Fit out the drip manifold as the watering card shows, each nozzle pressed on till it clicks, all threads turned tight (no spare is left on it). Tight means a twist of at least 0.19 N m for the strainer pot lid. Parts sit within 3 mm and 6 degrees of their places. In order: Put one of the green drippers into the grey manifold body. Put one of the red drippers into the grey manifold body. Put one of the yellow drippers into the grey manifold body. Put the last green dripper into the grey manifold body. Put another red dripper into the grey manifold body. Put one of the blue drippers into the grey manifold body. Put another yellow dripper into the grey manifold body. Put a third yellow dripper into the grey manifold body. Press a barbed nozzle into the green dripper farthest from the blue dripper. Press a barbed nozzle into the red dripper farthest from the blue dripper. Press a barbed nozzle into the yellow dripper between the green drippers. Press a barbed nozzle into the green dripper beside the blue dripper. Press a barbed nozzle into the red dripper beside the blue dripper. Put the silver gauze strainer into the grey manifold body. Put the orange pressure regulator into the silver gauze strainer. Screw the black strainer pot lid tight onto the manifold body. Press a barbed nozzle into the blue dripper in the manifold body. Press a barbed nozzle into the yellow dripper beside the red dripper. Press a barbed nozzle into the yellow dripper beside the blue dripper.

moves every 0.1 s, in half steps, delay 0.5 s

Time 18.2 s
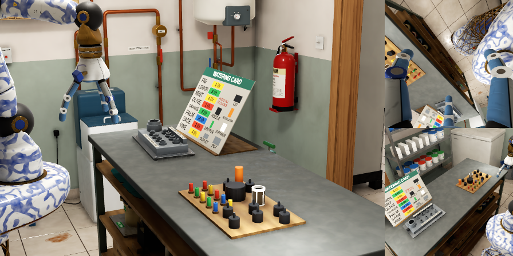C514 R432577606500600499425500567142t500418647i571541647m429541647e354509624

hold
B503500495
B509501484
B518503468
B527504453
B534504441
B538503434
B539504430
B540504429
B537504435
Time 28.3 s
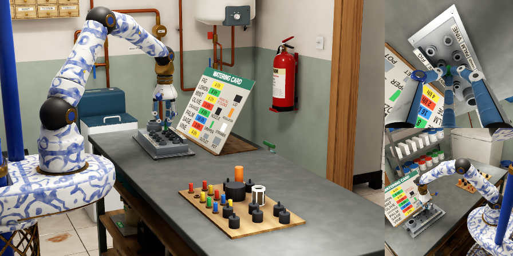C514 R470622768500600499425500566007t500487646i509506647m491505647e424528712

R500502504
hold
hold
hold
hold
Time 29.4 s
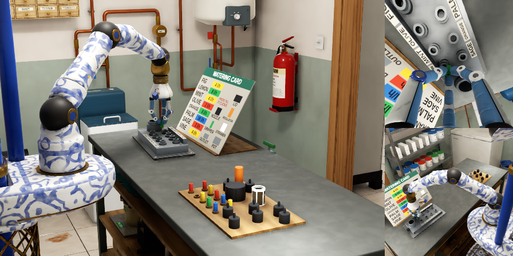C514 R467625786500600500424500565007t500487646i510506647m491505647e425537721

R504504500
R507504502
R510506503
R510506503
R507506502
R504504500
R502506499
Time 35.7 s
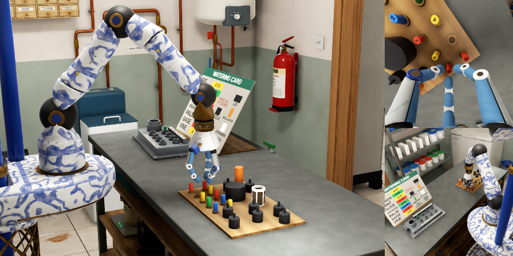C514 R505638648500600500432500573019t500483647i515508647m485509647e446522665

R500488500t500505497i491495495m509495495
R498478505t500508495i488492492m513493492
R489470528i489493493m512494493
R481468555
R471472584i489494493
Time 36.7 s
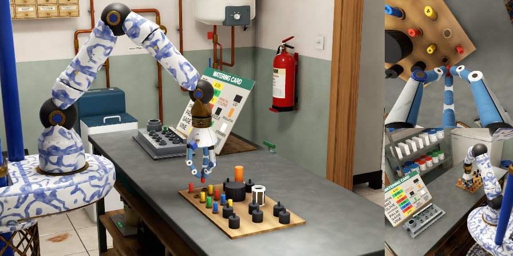C514 R502633656500600500432500573007t500488646i509505647m490506646e439518669

R454488623501498502500
R454488623
R456488623
R454488625
R454490625
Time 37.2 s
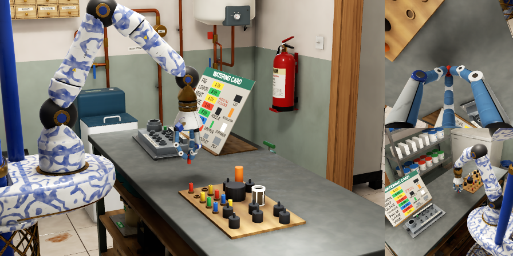C514 R491629687500600500431500573007t500488646i509505647m490506646e428514678

R454492623502498499500
R456492623
R456492623501498502500
R456494623e491526559
R456496623
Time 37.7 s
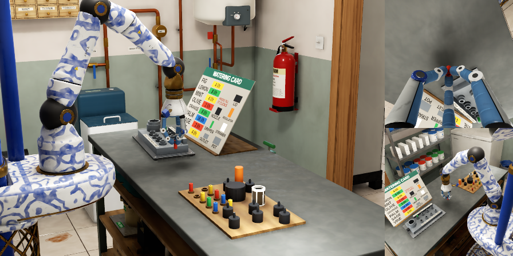C514 R479625720500600499431501572007t500488646i509505647m490506646e423514688

R457498620502498499500
R458500613
R464504596
R472508576
R483512550
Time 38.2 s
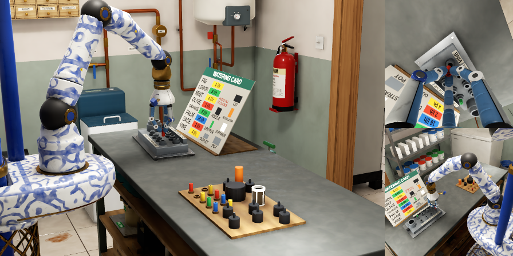C514 R467624753500600499430501571007t500488646i509505647m490506646e421520703

R491514527
R498510511
R499504503
hold
hold
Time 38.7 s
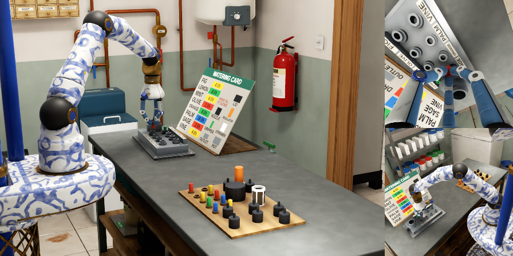C514 R458624779500600499429501571007t500488646i509505647m490506646e420529716

hold
R503504501
R503508501t500509495i489495494m510493494
R501510502
R500510500
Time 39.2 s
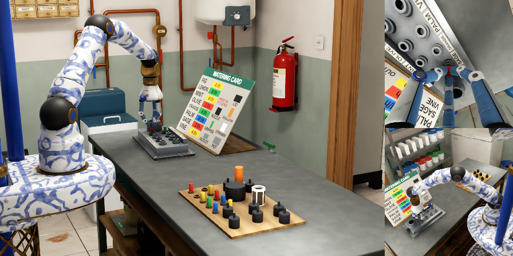C514 R457626781500600500429500571007t500488646i509505647m490506646e420530717

R500510500
R500512500
R500512500
R499512498
R499508498
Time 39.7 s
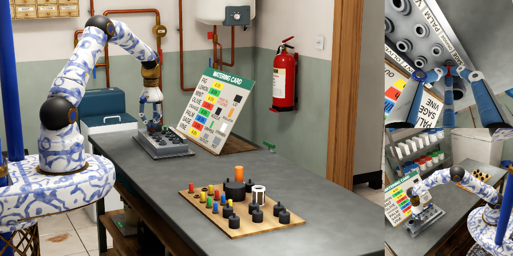C514 R457628782500600500429500571006t500488646i509505647m490506646e421531718

R500504500
hold
hold
R500500500t500507497i491494495m509494495
R500502500t500503499i496498498m504498498
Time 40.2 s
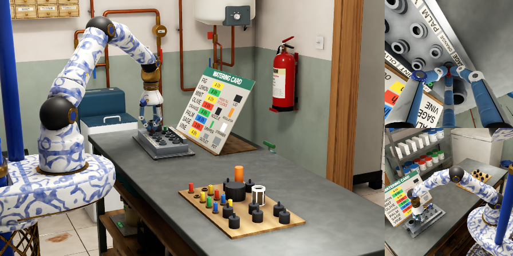C514 R457631782500600500429500571007t500488646i509506647m490506646e421532718

Rt500499500i500501500m499500500
Ri501501500m499501500
Rt500498500i501501500m499501500
Rt500498500i502501500m498501500
Rt500495500i504502500m496502500
R500498500t500492500i509505500m493504500
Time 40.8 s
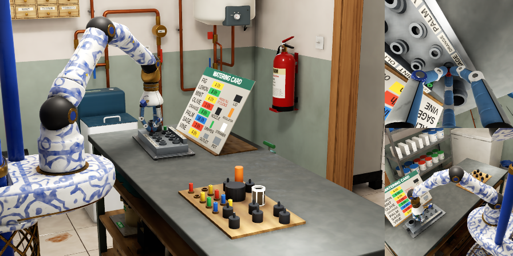C514 R457632782500600500429500571008t500488646i510506647m489506647e421532719

R499486498
R502476495
R509470473i502501500
R520470447
R530476417e498460451
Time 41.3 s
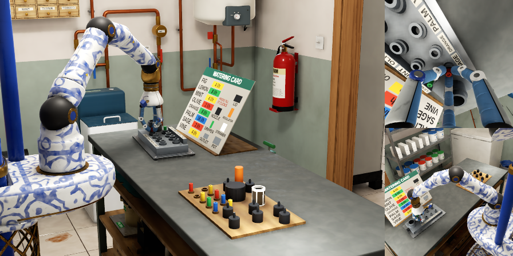C514 R457632782500600500429500571016t500483646i513508647m486508647e421532719

R537484397e499458442
R544492386e504460438
R545496379e506464438
R546498377e505470440
R544500377498498501500e504476445
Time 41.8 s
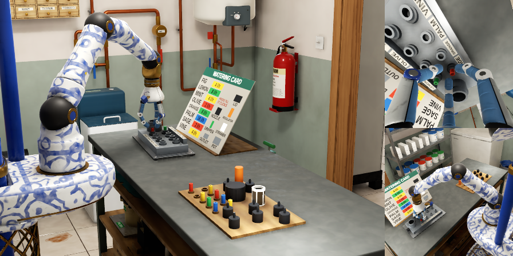C514 R460626774500600500429500571028t500478646i519512647m481511647e421525711

R546502377
R545502379
R545504379
R545506379
R545506379
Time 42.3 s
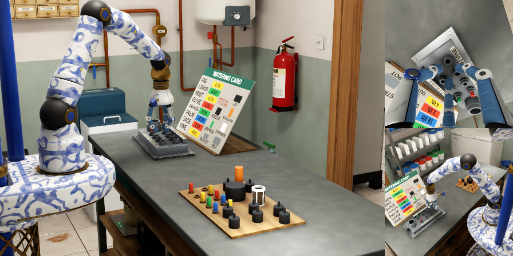C514 R471624743500600501429500571028t500478646i519512647m481511647e422516694

R545506379
R545508379
R545508379499500498500
R544508377
R545510379e534512476
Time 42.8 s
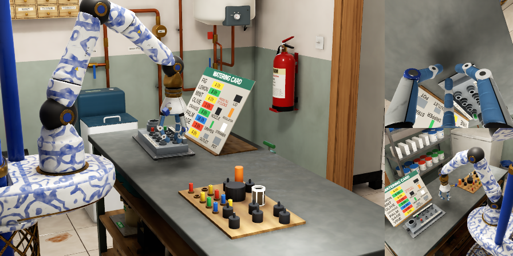C514 R482625714500600501429499570028t500478646i519512647m481511647e424514684

R545512379
R546512381
R542514383
R540516388
R535518407
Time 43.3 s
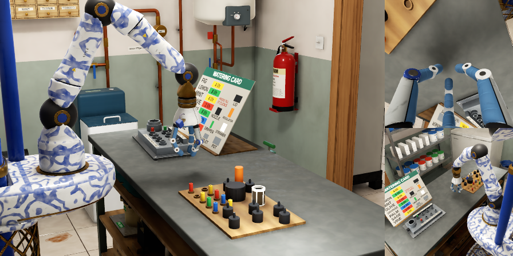C514 R495628678500600501429499570028t500478646i519512647m481511647e432515673

R527518427
R518518452
R509518473
R503512490
hold
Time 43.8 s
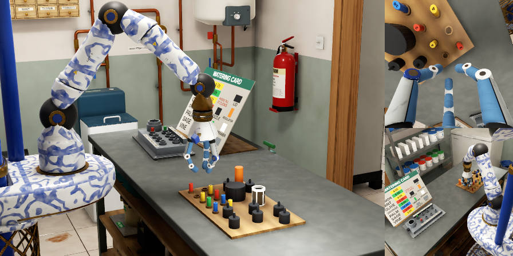C514 R506631648499600501429499570028t500478646i519512647m481511647e444521664

hold
hold
hold
hold
hold
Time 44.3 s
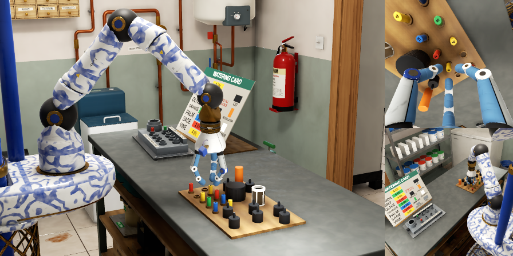C514 R509636638500600500429499570028t500478646i519512647m481511647e448524660

hold
R499510503t500505500i495497500m505497500
R499520503
R500522500t500505500i495497499m505497499
R499518498t500505500i495497499m506497499
Rt500505500i495497500
R500502500t500505500m504498500
Rt500505500i496497500m504498500
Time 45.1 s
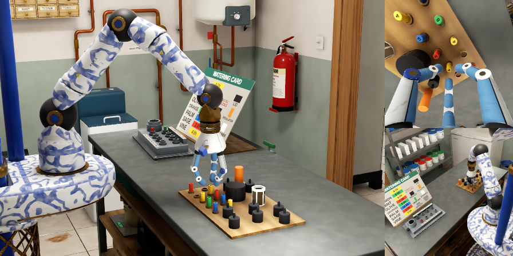C514 R509636639500600500429500570027t500479646i519511647m481511647e448524661

R500498500t500500499i499499499m502499500
R500488500t500503498i495497497m504498498
R500476504t500506497i491495495m508495495
R494470528t500509496i488493493m510494493e480484521
R485472555500498500500e472478532
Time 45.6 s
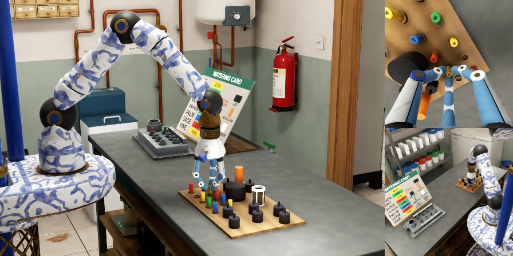C514 R509640639500600500429500570010t500487647i511507647m489507647e450525660

R478474586i490494494
R471478606m509495495
R467484618
R465486625
R465486625501498502500
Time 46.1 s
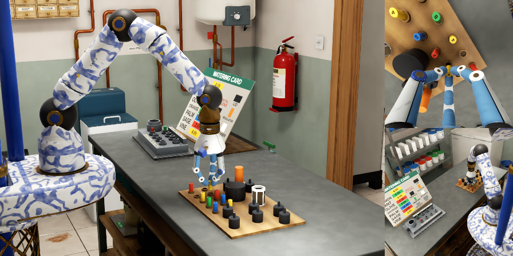C514 R508635643500600500428500570007t500488646i510506646m490506646e446522664

R465488625
R467490625
R468490626e477498545
R466490627
R466492627501498502500
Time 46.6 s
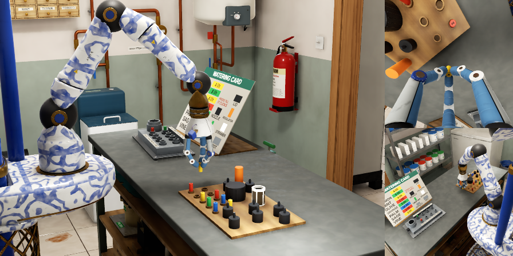C514 R501631669501600500428501570007t500488646i510506646m490506646e437517673

R466492623
R467492625
R465492625
R465494625502498499500
R467494625e492524557
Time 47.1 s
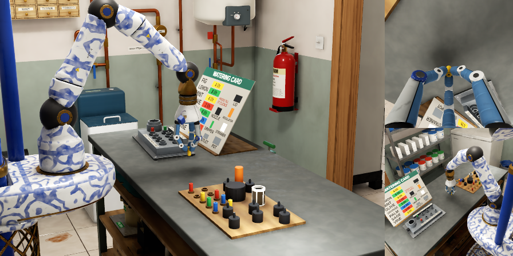C514 R492627706500600500427501569007t500488646i510506646m490506646e430516686

R467494625e492530561
R467496620
R468498616
R472500599
R479502579502498499500
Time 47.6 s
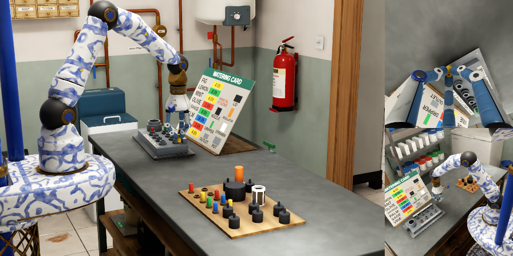C514 R483626739500600499427500568007t500488646i510506646m490506646e427521699

R486506553
R492508533
R495506515
R499502503
hold
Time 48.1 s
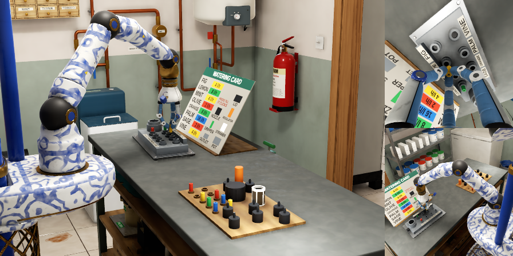C514 R475625768500600499427501568007t500488646i510506646m490506646e426530713

hold
hold
hold
hold
R502500499
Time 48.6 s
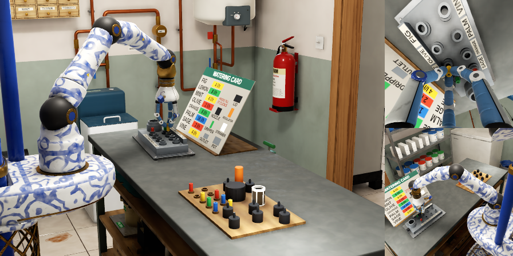C514 R473626775500600500426500567007t500488646i510506646m490506646e427532716

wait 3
R499502498
R499506498
R499508498
R500510500
R500512500
R500512500
R499510498
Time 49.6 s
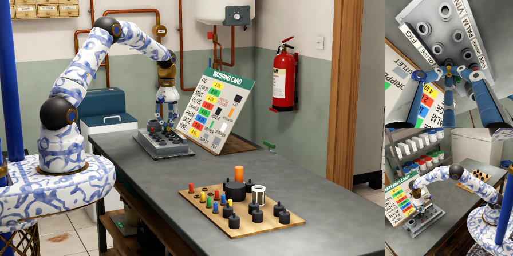C514 R473627774501600500426500567007t500488646i510506646m490506646e427532715

R500510500t500509495m508494495
R500510500
R500508500
hold
hold
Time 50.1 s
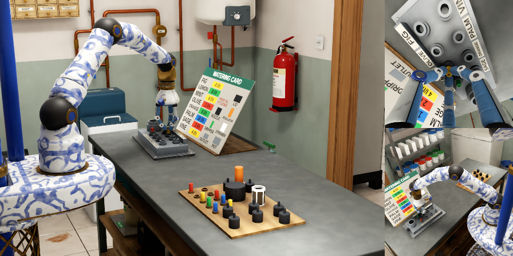C514 R473630774500600500426500567007t500488646i510506646m490506646e427533716

hold
Rt500505498i495496497m505497497
R502502499t500501500i499500500m501500500
Rt500499500i501500500m499500500
R500500500t500498500i501501500m499501500
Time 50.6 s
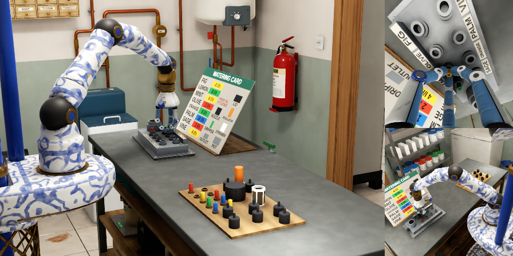C514 R473632774501600500426500567007t500489646i510506646m490506646e428534717

Rt500498499i502501499m498501499
Rt500497500i502501500m498501500
Rt500492500i508504500m493504500
R499498498
R499488498
R501474497
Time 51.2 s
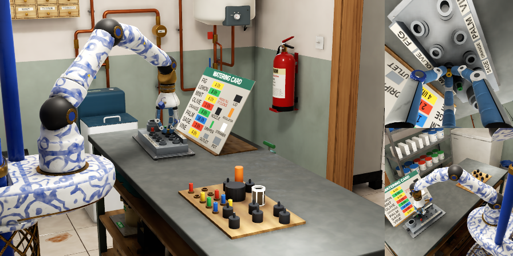C514 R474632774500600500426500567011t500486646i511507646m488507646e428534717

R504460483t500499500
R508452460
R516460425
R523472399e491454443
R527484382e492456441
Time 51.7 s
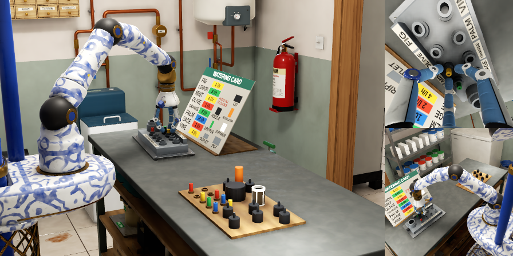C514 R474629774501600500426500567027t500478646i519511646m481511646e427533716

R527492376m499501500e496462439
R528498373e498468441
R528502373
R528504375
R528506373
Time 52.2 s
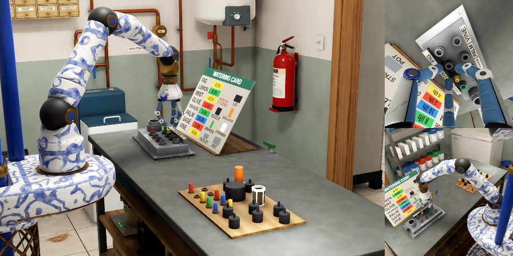C514 R478621754501600501426500567028t500478646i519511646m481511646e425522703

R528508373
R528510373
R530510374
R528510375
R527512376
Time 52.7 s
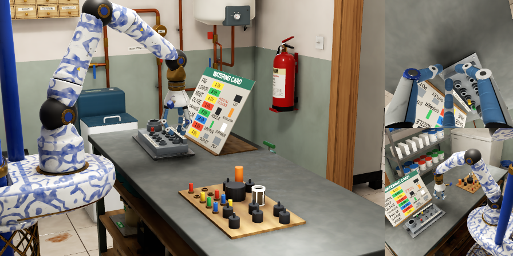C514 R485621720500600501426500567029t500478646i519511646m480512646e425514687

R528512373e520504473
R528514375
R527514376
R527514376
R528514375
